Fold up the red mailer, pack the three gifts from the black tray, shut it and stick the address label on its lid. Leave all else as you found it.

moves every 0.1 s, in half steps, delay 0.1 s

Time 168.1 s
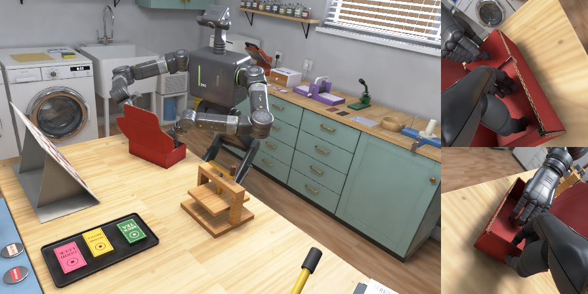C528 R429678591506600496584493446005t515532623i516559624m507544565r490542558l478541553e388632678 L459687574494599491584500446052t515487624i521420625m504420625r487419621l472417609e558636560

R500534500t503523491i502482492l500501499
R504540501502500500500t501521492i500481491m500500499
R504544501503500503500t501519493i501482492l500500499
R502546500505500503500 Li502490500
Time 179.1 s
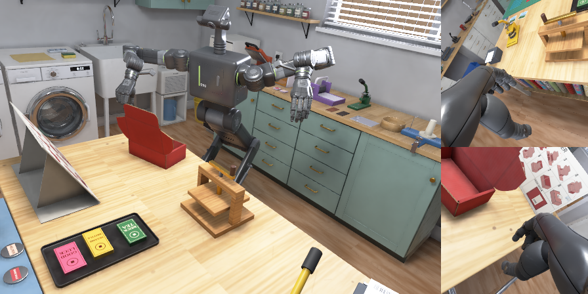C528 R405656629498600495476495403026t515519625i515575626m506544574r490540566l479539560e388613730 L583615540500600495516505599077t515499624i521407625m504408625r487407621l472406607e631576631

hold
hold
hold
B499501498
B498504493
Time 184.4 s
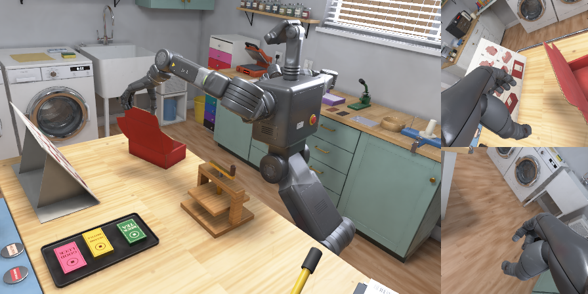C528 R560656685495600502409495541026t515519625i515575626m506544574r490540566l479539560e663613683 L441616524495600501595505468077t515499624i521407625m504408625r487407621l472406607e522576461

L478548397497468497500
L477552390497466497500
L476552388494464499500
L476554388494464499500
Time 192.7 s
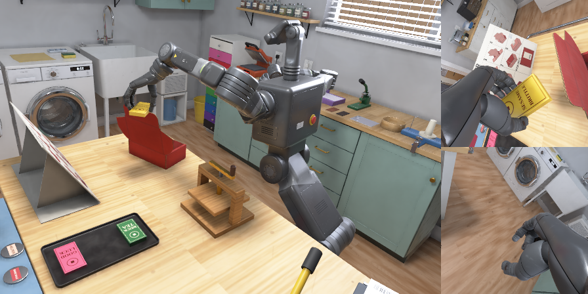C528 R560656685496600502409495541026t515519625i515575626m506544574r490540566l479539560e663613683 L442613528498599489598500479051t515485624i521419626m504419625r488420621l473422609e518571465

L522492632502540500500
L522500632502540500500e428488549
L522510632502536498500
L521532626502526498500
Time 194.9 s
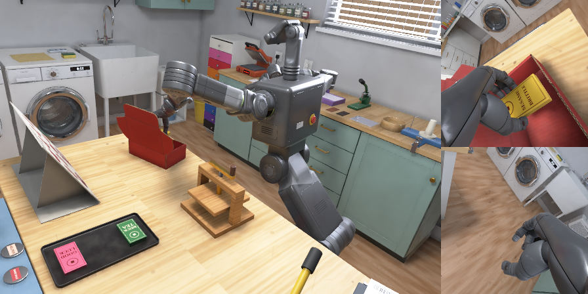C528 R560656685496600502409495541026t515519625i515575626m506544574r490540566l479539560e663613683 L448664575494599491583500445051t515485624i521419626m504419625r487420622l473422609e476577496

hold
hold
L500530500
L500564500
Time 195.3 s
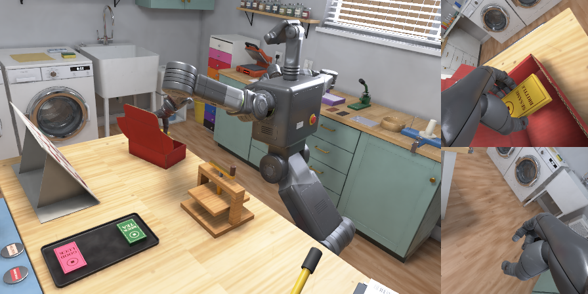C528 R560656685496600502409495541026t515519625i515575626m506544574r490540566l479539560e663613683 L448664575494599491583500445051t515485625i521419626m504419625r487420622l473422609e476577496

L500592498
L498592500
L498576500
L500552500
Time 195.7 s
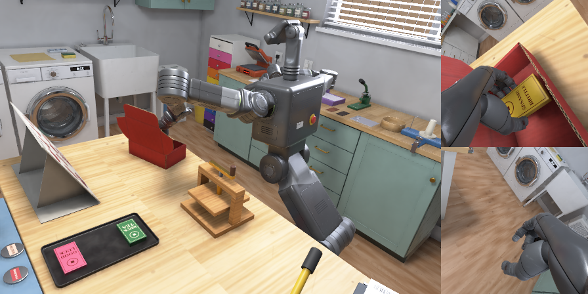C528 R560656685496600502409495541026t515519625i515575626m506544574r490540566l479539560e663613683 L448679575494599491583500445051t515485625i521419626m504419625r487420622l473422609e470585500

L500526500
hold
hold
hold
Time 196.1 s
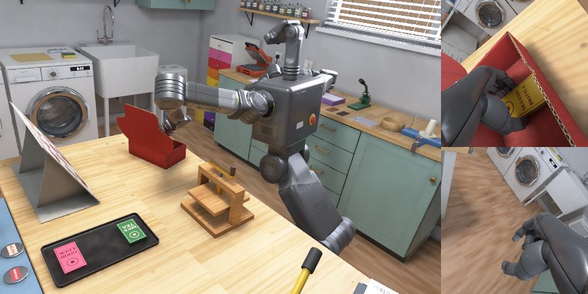C528 R560656685496600502409495541026t515519625i515575626m506544574r490540566l479539560e663613683 L448686575494599491583500445051t515485625i521419626m504419625r487420622l473422609e468589503

Lt500487498i500508499m500503500r500502500
Lt500495500i500503500m500501500r500501500
Lt500501500i500499500m500499500r500499500l500499500
Lt500501500i500499500m500499500r500499500l500498500
Lt500501500i500498500m500498500r500498500l500497500
Lt500502500i500498500m500497500r500497500l500497500
Lt500507500i500495500m500494500r500494500l500493500
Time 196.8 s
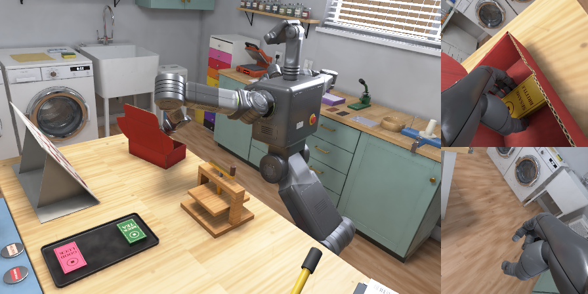C528 R560656685496600502409495541026t515519625i515575626m506544574r490540566l479539560e663613683 L448686575494599491583500445055t516487625i521417626m504417625r487418622l472421609e468589503

Lt500512500i500490500m500490500r500490500l500488499
Lr500491500
Li500496500m500496500
Ll500497499
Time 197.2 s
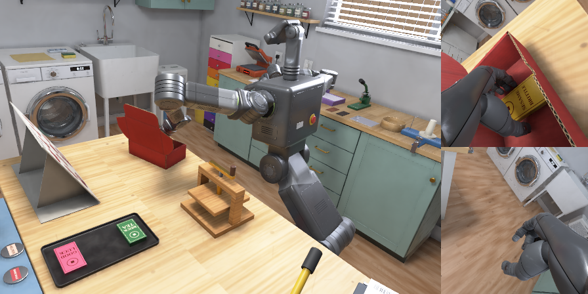C528 R560656685496600502409495541026t515519625i515575626m506544574r490540566l479539560e663613683 L448686575494599491583500445075t515498625i521408626m504408625r487409622l472408608e468589503

hold
hold
L500496500t500499500
L500490500
L502476500
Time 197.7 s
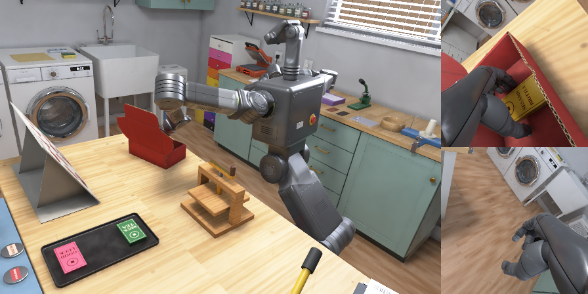C528 R560656685496600502409495541026t515519625i515575626m506544574r490540566l479539560e663613683 L448686575494599491583500445077t515500625i521407626m504407625r487407622l472406607e468589503

L502462500e511476488
L500442500e518464484
L500422500
L500394500
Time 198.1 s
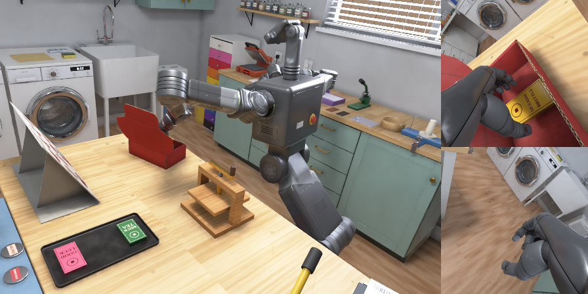C528 R560656685496600502409495541026t515519625i515575626m506544574r490540566l479539560e663613683 L448678575494599492583500445077t515499625i521407626m504407625r487407622l472406607e470586500

L503376503
L503364505
L505360505
L505360503
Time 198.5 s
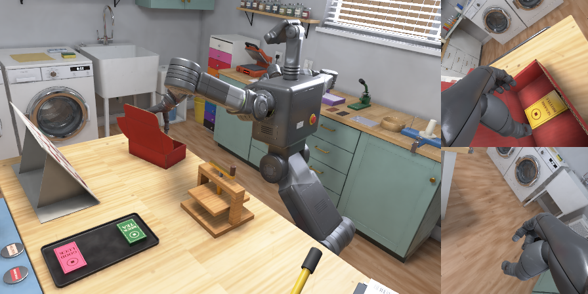C528 R560656685496600502409495541026t515519625i515575626m506544574r490540566l479539560e663613683 L449654575494599492583500445077t515499625i521407626m504407625r487407622l472405607e478574495

L504360501
L500366484
L495374460500498500500
L489392428500494500500
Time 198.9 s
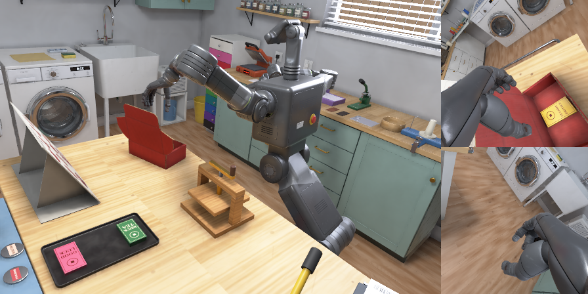C528 R560657685496600502409495541026t515519625i515575626m506544574r490540566l479539560e663613683 L449627574494599492583501445077t515499625i521407626m504407625r487407622l472405607e489564490

L485414400498488500500e555530426
L479448381498478498500e557536427
L475476372498468498500e564530434
L475496365498460500500e570520444
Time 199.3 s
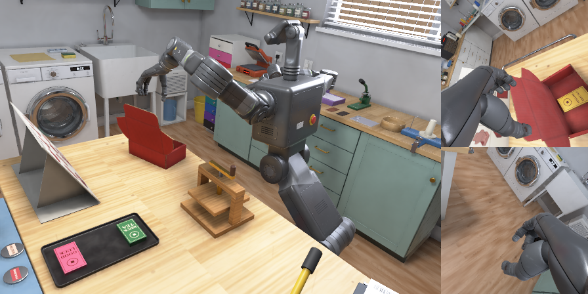C528 R560656685495600502409495541026t515519625i515575626m506544574r490540566l479539560e663613683 L446613554495600492589500454077t515499625i521407626m504407625r487407622l472405607e500568476

L475506363498456500500e576508453
L477510366498456500500
L477516364498456500500
L484530367496458501500
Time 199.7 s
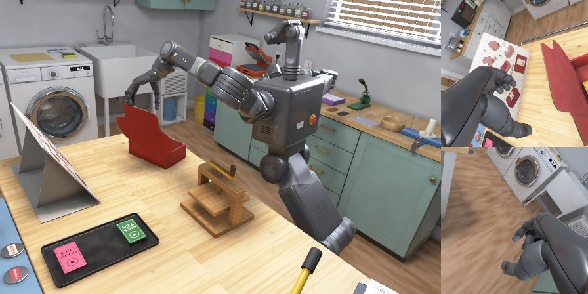C528 R560656685495600502409495541026t515519625i515575626m506544574r490540566l479539560e663613683 L442613528498600491598500480077t515499625i521407626m504407625r487407622l472405607e515571466

L492544369498458502500
L501556375498460502500e562512479
L506564379498462500500e553530475
L510568383498464500500e548530480
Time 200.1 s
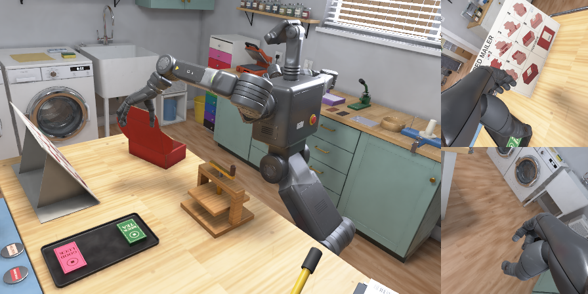C528 R560656685495600502409495541026t515519625i515575626m506544574r490540566l479539560e663613683 L442622503500600491600500507077t515499625i521407626m504407625r487407622l472405607e528573462

L510570383498464500500e544520485
L510570383498464500500e539510492
L510568383498464500500e530510494
L510568381498464500500e524514495
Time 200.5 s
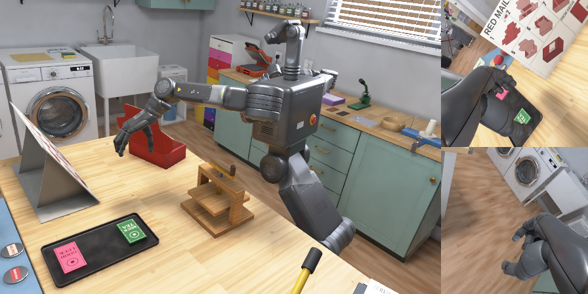C528 R560656685495600502409495541026t515519625i515575626m506544574r490540566l479539560e663613683 L445636480503600491595500530077t515499625i521407626m504407625r487407622l472405607e537578458

L510568383498466500500
L508574389498468500500
L508582399498470500500
L503592421498474502500e481522492
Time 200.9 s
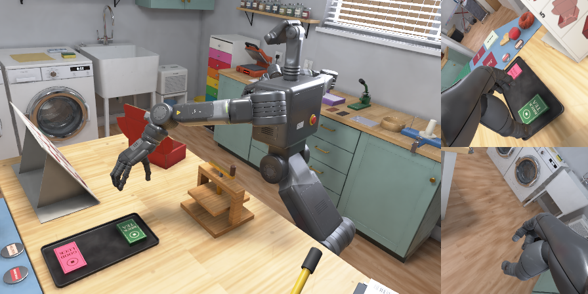C528 R560656685495600502409495541026t515519625i515575626m506544574r490540566l479539560e663613683 L447651457506599492586499551077t515499625i521407626m504407625r487407622l472405607e540581457

L501596441498480502500e473524492
L500584461498488500500
L499566475498494500500
L498536489
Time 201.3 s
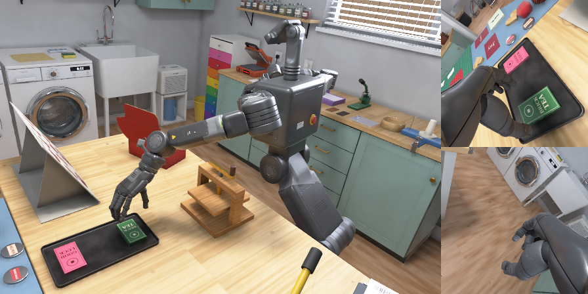C528 R560656685496600502409495541026t515519625i515575626m506544574r490540566l479539560e663613683 L448668445507599492579499561077t515499625i521407626m504407625r487407622l472405607e536586456

L498512498
hold
hold
hold
L499498504
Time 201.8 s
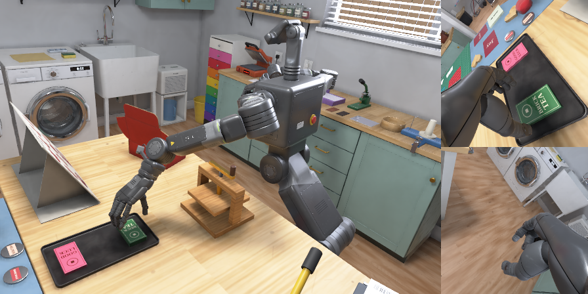C528 R560656685495600502409495541026t515519625i515575626m506544574r490540566l479539560e663613683 L448671444507599492579500562077t515499625i521407626m504407625r487407622l472405607e534588455

L499498506500498500500
hold
L499496504
hold
hold
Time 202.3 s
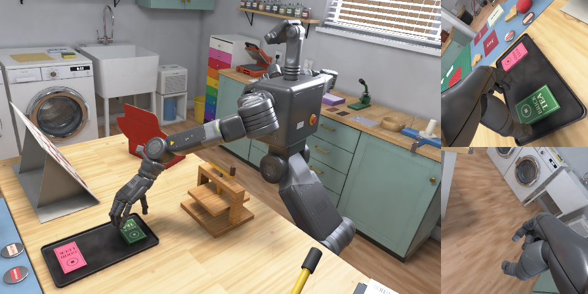C528 R560656685496600502409495541026t515519625i515575626m506544574r490540566l479539560e663613683 L448671445507599492578500562077t515499625i521407626m504407625r487407622l472405607e534588455

hold
L500512502500502500500
L499526504
L499534504
L500536502
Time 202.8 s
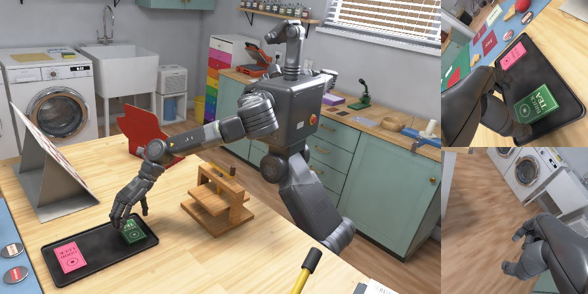C528 R560656685495600502409495541026t515519625i515575626m506544574r490540566l479539560e663613683 L448674445507599492579500562077t515499625i521407626m504407625r487407622l472405607e533589455

L500540502500502500500
L500542502
L502534502
L500522502
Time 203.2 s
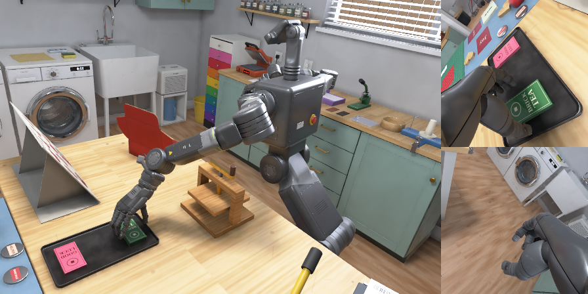C528 R560656685495600502409495541026t515519625i515575626m506544574r490540566l479539560e663613683 L448682445507599492579500561077t515499625i521407626m504407625r487407622l472405607e531592454

L496510499
L491504496
L491504496
L492506498
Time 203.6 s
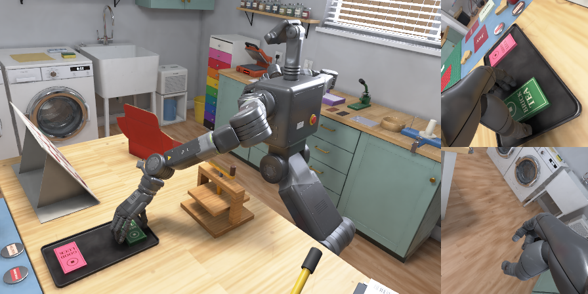C528 R560656685495600502409495541026t515519625i515575626m506544574r490540566l479539560e663613683 L447685444507599492579500561077t515499625i521407626m504407625r487407622l472405607e529594454

hold
L500502500
hold
hold
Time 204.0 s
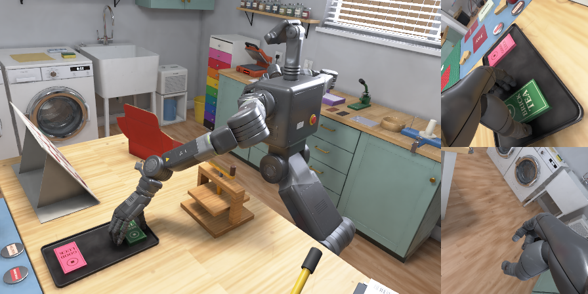C528 R560656685496600502409495541026t515519625i515575626m506544574r490540566l479539560e663613683 L446686444507599492579500561077t515499625i521407626m504407625r487407622l472405607e528594454

L500498502
hold
Lt500496500i500504500m500505500r500505500l500505502
Lt500491500i500510500m500511500r500510500l500510502
Lt499490500i500511500m500512500r500511500l500511501
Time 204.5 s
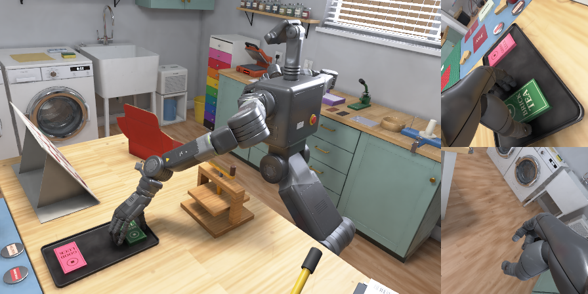C528 R560656685496600502409495541026t515519625i515575626m506544574r490540566l479539560e663613683 L446686444506599492579500561072t516497625i521409626m504410625r487410622l472408608e528595454

Lt499503500i500511500m500512500r500512500l500511500
Li500510500m500505500r500505500l500504500
Li500505500m500504500r500505500l500504500
Lt500502500i500500499m500501500
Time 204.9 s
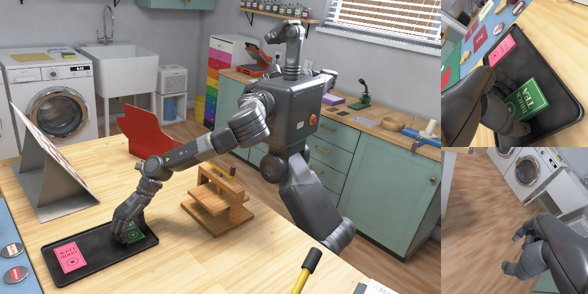C528 R560656685495600502409495541026t515519625i515575626m506544574r490540566l479539560e663613683 L446686444506599492579500561060t514497625i521422626m504422626r487422622l472420609e528595454

Lt501495500i500501499m500502499r500505500l500504500
Lt501488500i500505499m500503499r500501500l501500500
Lt501482499i500508499m500504499l500499500
Lt501484499i500508499m500504499r500503499l500503500
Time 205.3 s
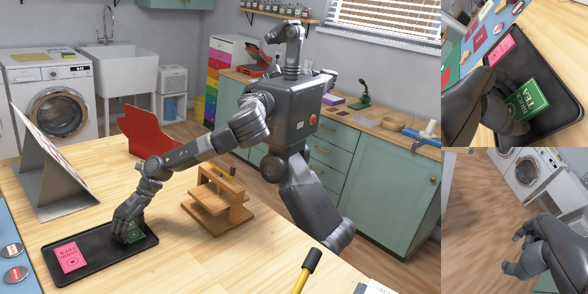C528 R560656685496600502409495541026t515519625i515575626m506544574r490540566l479539560e663613683 L446686444506599492579500561053t515492625i521424625m504424625r487425622l473423609e528595454

Lt500484498i500510499m500508499l500506500
Li499511499m500509499l500507500
hold
Lt499483499
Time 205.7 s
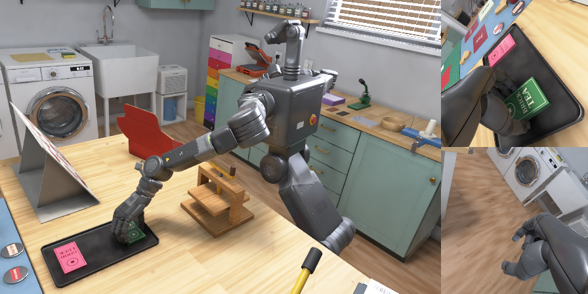C528 R560656685496600502409495541026t515519625i515575626m506544574r490540566l479539560e663613683 L446686444506599492579500561051t516492624i521425625m504426625r487426621l472429609e528595454

L500500502i500509499r501502500
hold
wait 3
L501468504
L501434506e526472502
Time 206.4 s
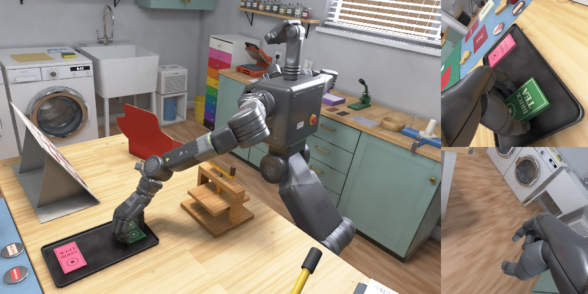C528 R560656685495600502409495541026t515519625i515575626m506544574r490540566l479539560e663613683 L446686444506599492579500561051t516492625i521426625m504426625r488426622l472430609e528595454

L501396515500504500500e538456504
L500378527500506500500e539450509
L501370541500510500500
L498376557500516500500
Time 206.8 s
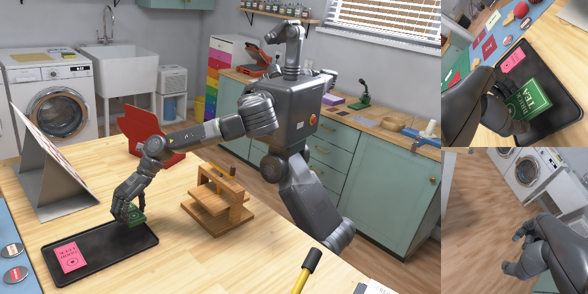C528 R560656685496600502409495541026t515519625i515575626m506544574r490540566l479539560e663613683 L446666447506599492581500559051t515492625i521426625m504426625r488426622l472430609e534587455

L495392577500522500500
L493406595500528500500
L494418609500532498500
L492426617500534498500
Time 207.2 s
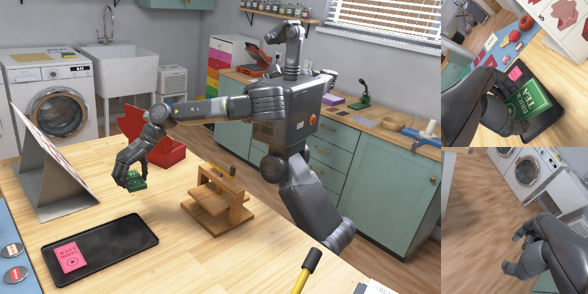C528 R560656685496600502409495541026t515519625i515575626m506544574r490540566l479539560e663613683 L445646462504599490589501546051t515492625i521426625m504426625r488426622l472430609e539578458

L492432619500534500500e487492503
L490432621500534500500e475520492
L490432619502534500500e465526492
L490432619502534498500e455514500
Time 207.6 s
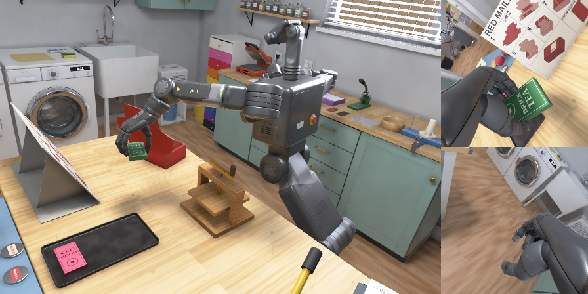C528 R560656685495600502409495541026t515519625i515575626m506544574r490540566l479539560e663613683 L443633485502599489597500524051t515492625i521426625m504426625r488426622l472430609e536577459

L492432619500534498500e447500507
L492434619500534500500e438496513
L495438622500536500500
L501448625502538500500
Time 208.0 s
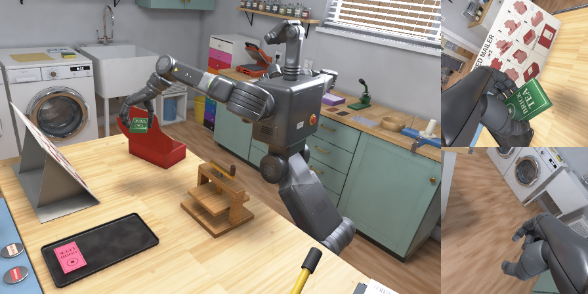C528 R560656685496600503409495541026t515519625i515575626m506544574r490540566l479539560e663613683 L441620508500599489600500501051t515492625i521426625m504426625r488426622l472430609e526578460

L508464631502540500500
L515476634502542500500
L519486635500542498500
L522490634500542498500
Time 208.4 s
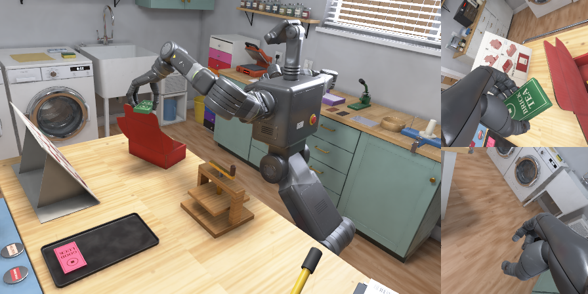C528 R560656685496600502409495541026t515519625i515575626m506544574r490540566l479539560e663613683 L443613533497599490597501474051t515492625i521426625m504426625r488426622l472430609e511579464

L522498630500540500500e419500552
L521506628502536500500e438476558
L520528623502528500500e453454563
L520552615502520500500
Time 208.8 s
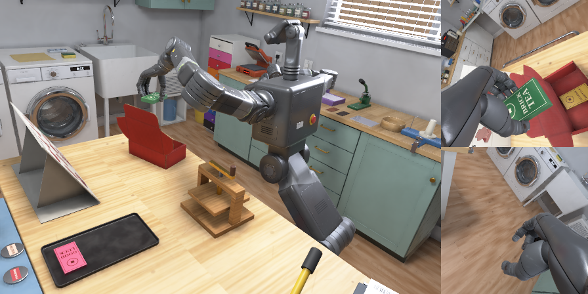C528 R560656685496600502409495541026t515519625i515575626m506544574r490540566l479539560e663613683 L447614558495599490587500450051t515492625i521426625m504426625r488426622l472430609e495578474

L516584596t499481498m501507498r499502500
L509608570
L503624540
L499630514
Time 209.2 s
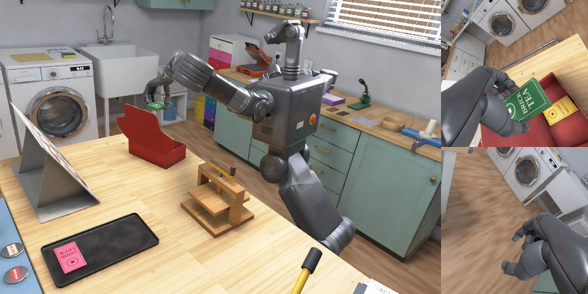C528 R560656685496600502409495541026t515519625i515575626m506544574r490540566l479539560e663613683 L449631575494599490583500445051t515492625i521426625m504426625r487426622l472430609e487569488

L496628499
L495624493
L495604493
L497582493
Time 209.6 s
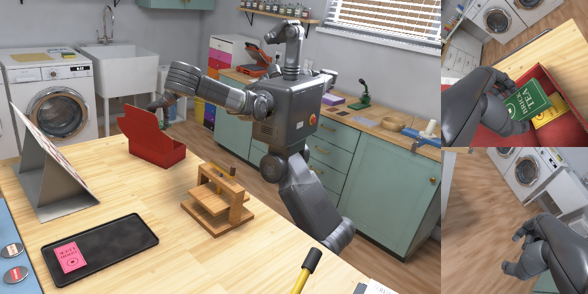C528 R560656685496600502409495541026t515519625i515575626m506544574r490540566l479539560e663613683 L448655575494599491583500445051t515492625i521426625m504426625r487426622l472430609e479576493

L499546496
L500518498
L502500500500502500500
hold
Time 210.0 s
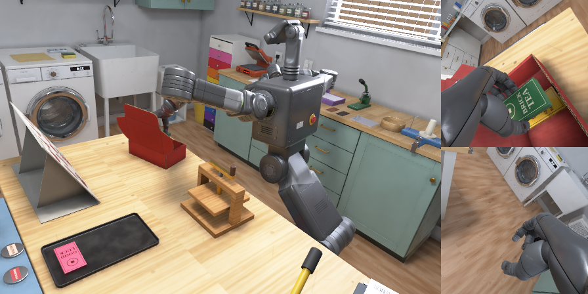C528 R560656685496600502409495541026t515519625i515575626m506544574r490540566l479539560e663613683 L448664575494599491583500445051t515492625i521426625m504426625r487426622l472430609e475581494

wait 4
L500498498
hold
hold
hold
